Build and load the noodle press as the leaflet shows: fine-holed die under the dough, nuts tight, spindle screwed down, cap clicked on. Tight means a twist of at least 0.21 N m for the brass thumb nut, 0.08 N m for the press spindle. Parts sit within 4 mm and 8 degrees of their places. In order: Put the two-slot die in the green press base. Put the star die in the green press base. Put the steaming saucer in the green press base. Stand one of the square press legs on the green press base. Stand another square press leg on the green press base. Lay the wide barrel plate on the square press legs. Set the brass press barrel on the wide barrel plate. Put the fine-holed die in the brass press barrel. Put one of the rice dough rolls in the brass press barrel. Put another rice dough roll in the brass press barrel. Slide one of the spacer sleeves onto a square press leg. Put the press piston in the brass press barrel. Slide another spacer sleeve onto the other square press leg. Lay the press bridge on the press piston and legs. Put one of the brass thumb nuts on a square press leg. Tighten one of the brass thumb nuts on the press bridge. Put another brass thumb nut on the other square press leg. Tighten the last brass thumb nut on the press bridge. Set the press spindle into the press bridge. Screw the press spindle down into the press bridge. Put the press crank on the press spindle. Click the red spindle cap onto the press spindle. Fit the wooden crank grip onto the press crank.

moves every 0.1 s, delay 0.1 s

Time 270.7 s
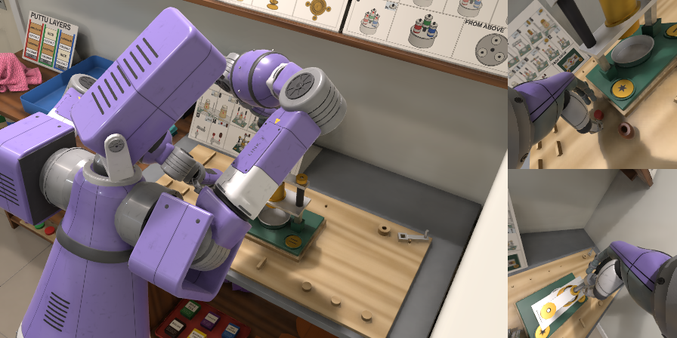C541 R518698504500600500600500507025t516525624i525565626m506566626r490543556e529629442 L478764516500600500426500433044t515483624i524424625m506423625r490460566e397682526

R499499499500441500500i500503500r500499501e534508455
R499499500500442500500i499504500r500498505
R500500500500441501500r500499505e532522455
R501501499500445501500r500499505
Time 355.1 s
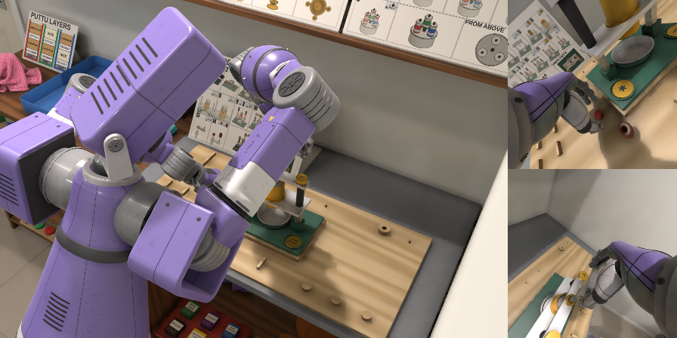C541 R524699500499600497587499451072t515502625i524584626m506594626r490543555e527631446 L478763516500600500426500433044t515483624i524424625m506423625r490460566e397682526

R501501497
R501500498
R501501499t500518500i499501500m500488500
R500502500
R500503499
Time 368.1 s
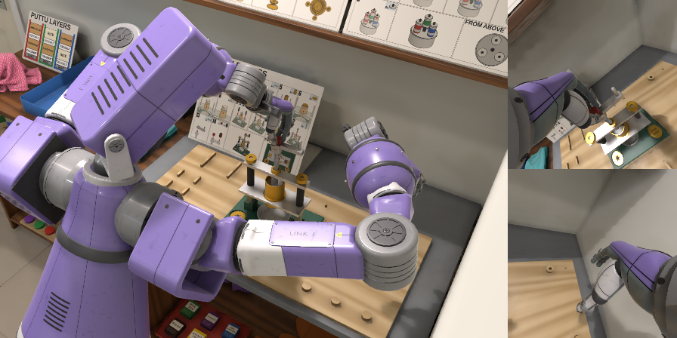C541 R582707465499600500595501531089t515495624i524598625m506599625r490540566e555658381 L518695503500600501437500423011t516469624i524444624m506443624r489457555e432642513

Lt501481494i498507498m500508497
Lt501483495i499506498m500507497
Lt501481494i498508497m499508496
Lt501479493i498509497m499510496
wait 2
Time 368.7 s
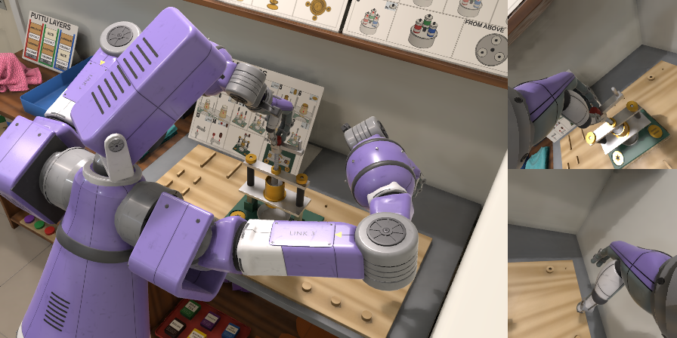C541 R582707465499600500595501531089t515495624i524598625m506599625r490540566e555657381 L518695503500600501437501423011t516469624i523443625m506443625r489457555e432641512

Lt501489497i499505498m500505497
L500499500500501500500t501500500i500500499m500500499
Lt500501500i500499500m500499500
L499498500500500500500t500501500i500498500m500498500
L499492500t500501500i500498500m500498500
L497485500500499501500t500502500i500497500m500497500
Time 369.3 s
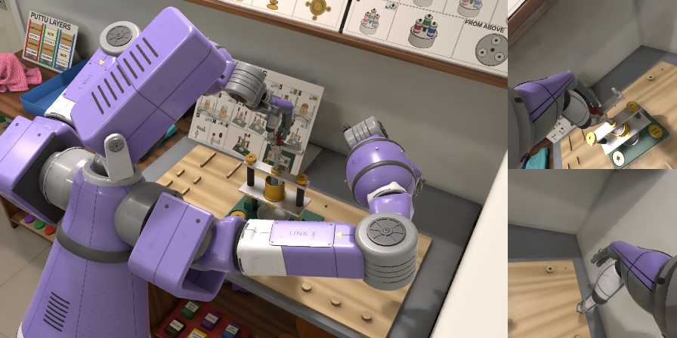C541 R582707465499600500595501531089t515495624i524598625m506599625r490540566e555657381 L518694503500600501436501423016t516472625i523441625m506441625r489457555e432641512

L485483499500498501500t499507499i500490500m500490500r500502504
L470488496500496500500t499512499i500485500m500485500r501503506
L456503495500494500500t499511499i500485500m500485500r501502507
L447519494499491500500t500507500r500501506e466499512
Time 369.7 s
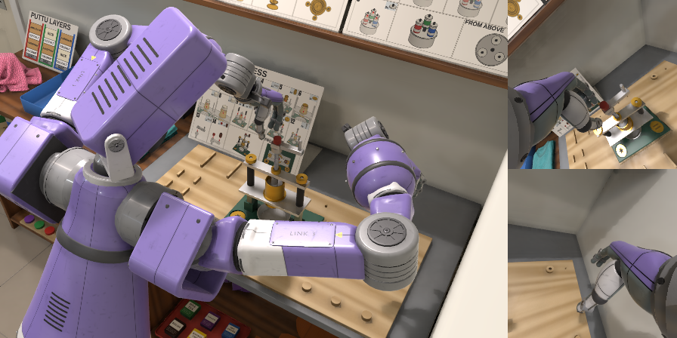C541 R582707465499600500595501531089t515495624i524598625m506599625r490540566e555657381 L510689503500600501439501420037t515480624i523429625m506428625r490459560e427638513

L447534495499489500500r500500504e471506512
L452543495500488501500r500500503e479510511
L460550495500487501500i500499500
L467555496500486501500
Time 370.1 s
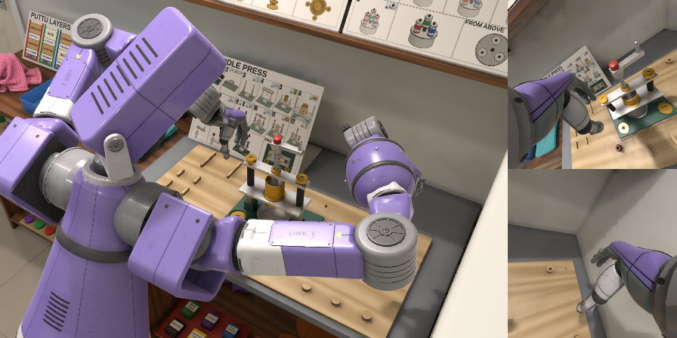C541 R582707465499600500595501531089t515495624i524598625m506599625r490540566e555657381 L489703501500600501453501412048t515485624i523422625m506422625r490460566e415640518

L473559497499486501500
L478561497499486500500e514533506
L482564498500487500500e516537505
L487563498500488500500e518541502
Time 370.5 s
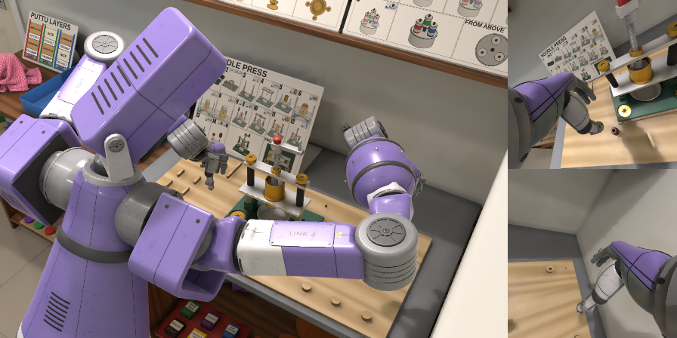C541 R582707465499600500595501531089t515495624i524598625m506599625r490540566e555658381 L478728500501600500472500404048t515485624i524422625m506422625r490460566e417652522

L491562499500489500500e517544500
L494559499500491500500e516543498
L497547500500494500500e511534497
L499532500500497500500e507523497
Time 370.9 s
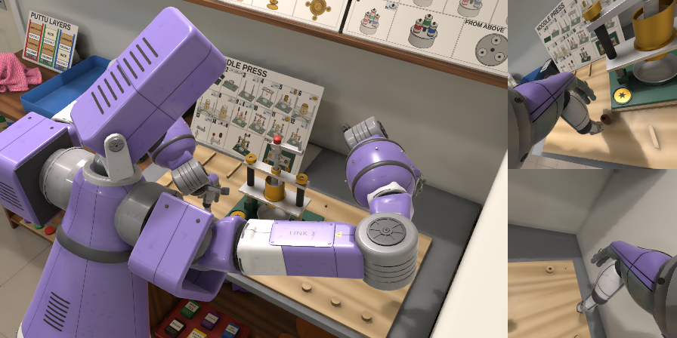C541 R582707465499600500595501531089t515495624i524598625m506599625r490540566e555657381 L475753499500600500486500401048t515485624i524422625m506422625r490460566e424669522

L500515500
L499506499
hold
hold
L500504500t500495500i500504500m500505500
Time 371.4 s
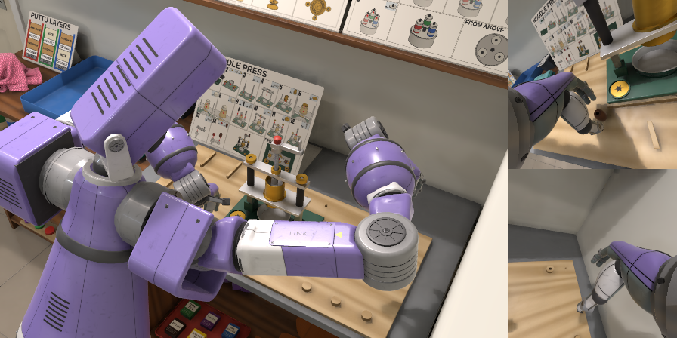C541 R582707465499600500595501531089t515495624i524598625m506599625r490540566e555657381 L474759499500600500487500401048t515485624i524422625m506422625r490460566e426675521

L500508500
L500513500t500495500i500504500
L500516500t500496500i500504500m500504500
L500516500t500497500m500504500
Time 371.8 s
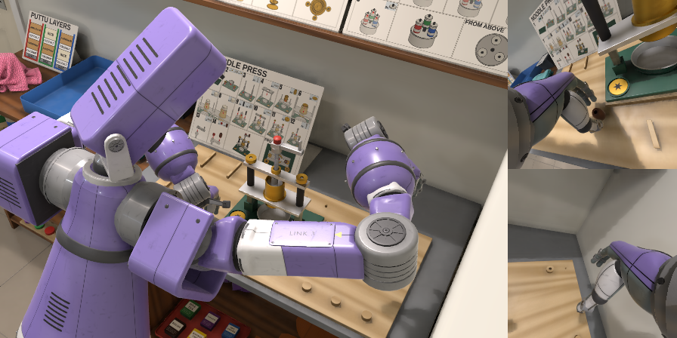C541 R582707465499600500595501531089t515495624i524598625m506599625r490540566e555657381 L474762499500600500487500401040t515481624i523426625m506427625r490460566e426678521

L500512500t500497500i500504500m500504500e499512499
Lt499497500i500503500m500504500e498508500
Lt499496500i500503500m500504500
Lt500496500i500503500m500504500
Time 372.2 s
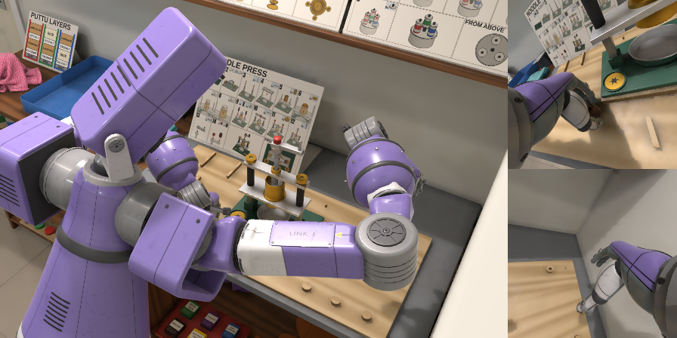C541 R582707465499600500595501531089t515495624i524598625m506599625r490540566e555658381 L474767499500600500487500401031t515477624i523430625m506431625r490460566e426682521

L500500500t500496500i500503500m500504500
Lt500496500i500503500m500504500
Lt500496500i500503500m500504500
Lt500496500i500503500m500505500
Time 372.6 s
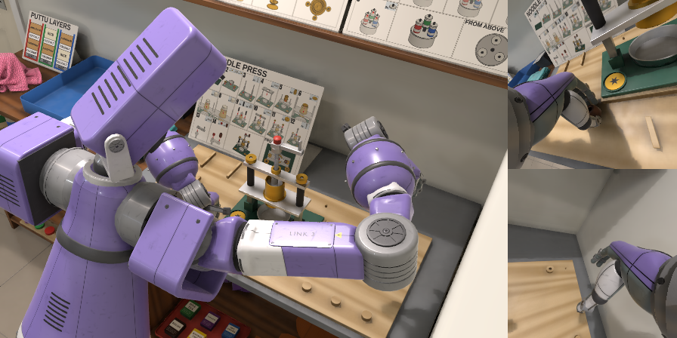C541 R582707465499600500595501531089t515495624i524598625m506599625r490540566e555658381 L475767499500600500487500401022t515472624i523434625m506436625r490460566e426682521

L500499500t500501500i500503500m500499500
L500492500i500503501m500499500e495500501
L500481500500501500500i500504501
L501465500500503500500i500505500
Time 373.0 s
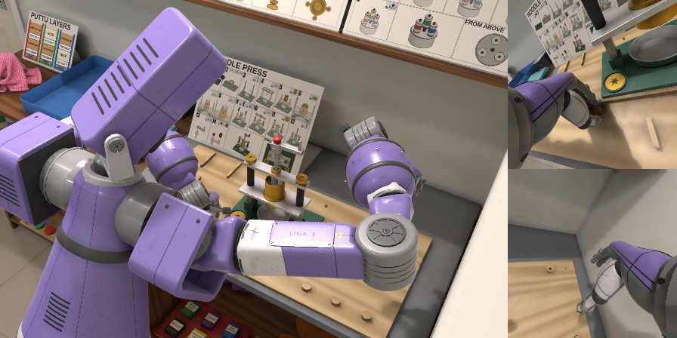C541 R582707465499600500595501531089t515495624i524598625m506599625r490540566e555658381 L475766499500600500487500401020t515472625i524437625m506437625r490460566e425682521

L502452500500505501500i500507500
L505442500500507500500t500497499i500502499m500501499e493454504
L507440500500508500500t501491498i499503498m500504498r500500499e493449501
L511437499500509500500t502485497i499505498m500506498r500500497e492450498
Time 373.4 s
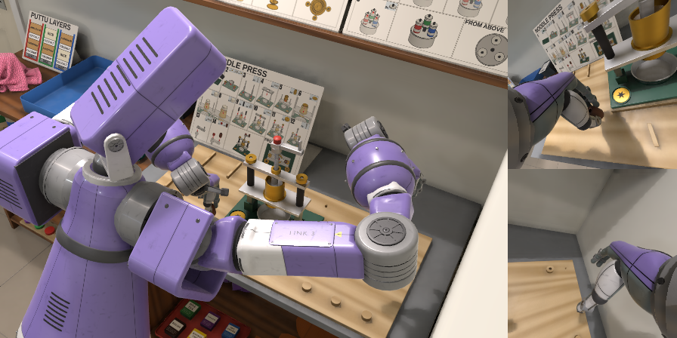C541 R582707465499600500595501531089t515495624i524598625m506599625r490540566e555657381 L475748499500600500481500402020t515474624i524441626m506437625r490460566e422670523

L514439499500510501500t502486497i499507498e492458495
L519439499500511501500r500500497e492462494
L524439499500511500500t501490497r500500497e493465493
L529444498499512500500t501492498i498506498m500504499e499470491
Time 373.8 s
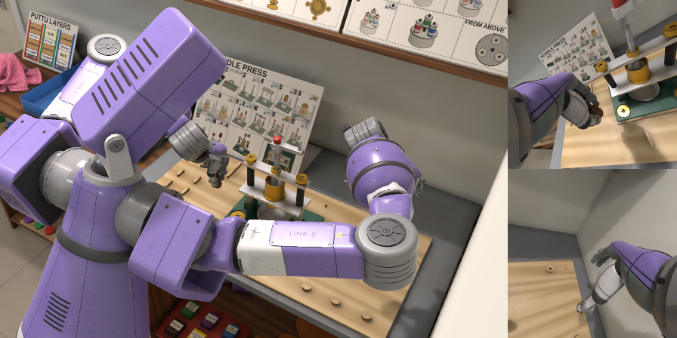C541 R582707465499600500595501531089t515495624i524598625m506599625r490540566e555658381 L481721499500600501467501406016t515471624i524440626m506438625r490459563e418651522

L533448498500512500500r500500497e506480491
L540451498500512500500t501491498e513486490
L546455498500511500500i499506498r500499497
L551464497500510500500
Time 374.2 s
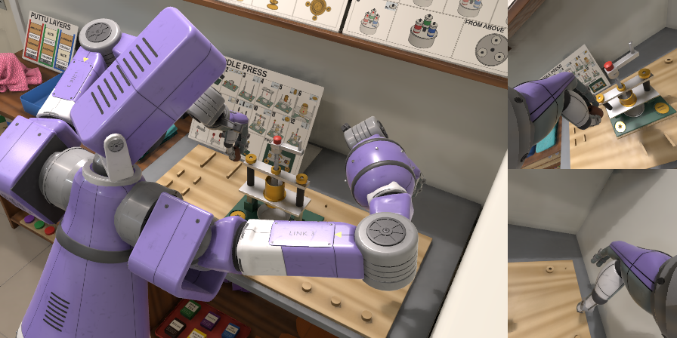C541 R582706465500600500595501531089t515495624i524598625m506599625r490540566e555657381 L495699498500600500451500413017t515471624i523440626m506439625r490459559e420641518

L555468496500509499500r500499498
L557478496500508499500t501489497m500504498r500499498
L556486497500507499500t501488497i499507498m500505498e538500477
L544495498501505499500t502486497r500499499
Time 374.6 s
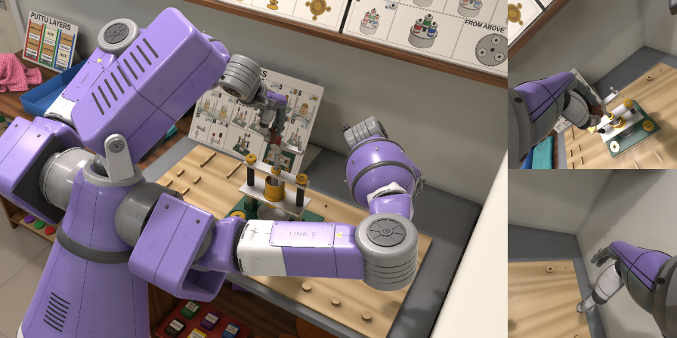C541 R582707465499600500595501531089t515495624i524598625m506599625r490540566e555658381 L517685496499600500440499420017t515471624i524441626m506439625r490458557e434639510

L530499499
L516501500
L505501500500500499500t501489497
L500501500t501491497i499506498m499504498
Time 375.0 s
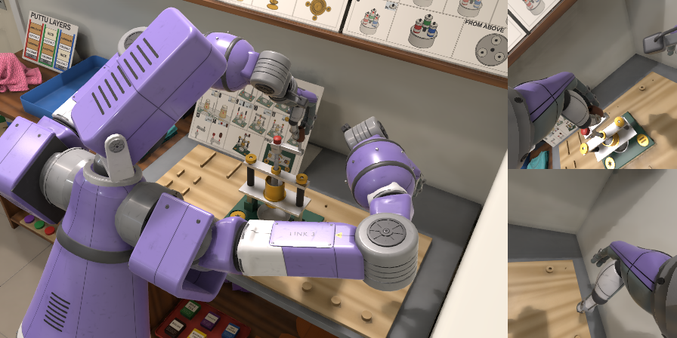C541 R582707465499600500595501531089t515495624i524598625m506599625r490540566e555658381 L531684495499600500437500423016t515471625i524440626m507439625r490457556e444640503

hold
L500500500501500500500
L501500500503500502500m500503499
L501500500506500503500
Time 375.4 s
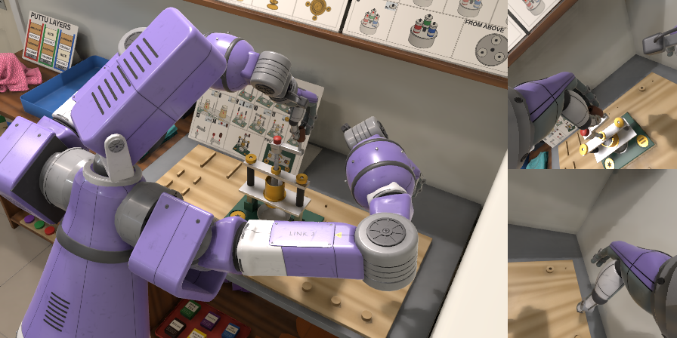C541 R582707465499600500595501531089t515495624i524598625m506599625r490540566e555658381 L531684495500600500436500423016t515471624i524441626m506439625r490457556e444640503

L501500500508500504500
L501500500509500504500
L501501499509500505500
L501502499508500504500
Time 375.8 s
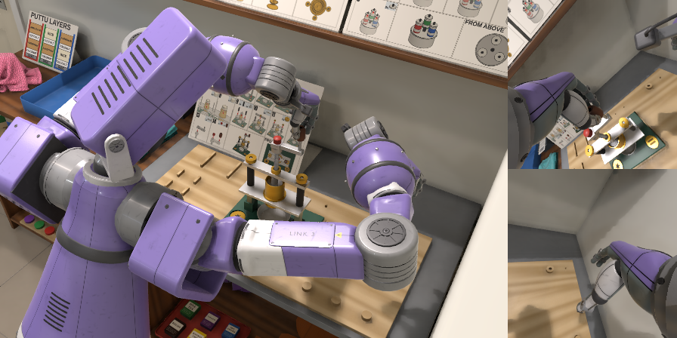C541 R582707465499600500595501531089t515495624i524598625m506599625r490540566e555658381 L531684495495599511436505423016t515471624i524441626m506439625r490457556e447639500

L501504499e507506497
L501505501502500501500e504510502
L500506501e503509503
L500505500e502504501
